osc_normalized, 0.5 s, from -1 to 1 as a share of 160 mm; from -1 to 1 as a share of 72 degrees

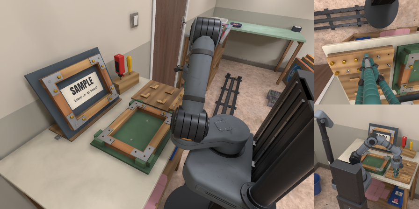R 288 -276 36, 0 0 -100, -59 81 0, 11. Base. Camera 124 487 582, 32 -72 -62, -89 -46 7

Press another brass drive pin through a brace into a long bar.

[0.008, 0.127, 0.272, -0.002, -0.001, 0.028, 0.99, 0.000, 0.000, 0.000]
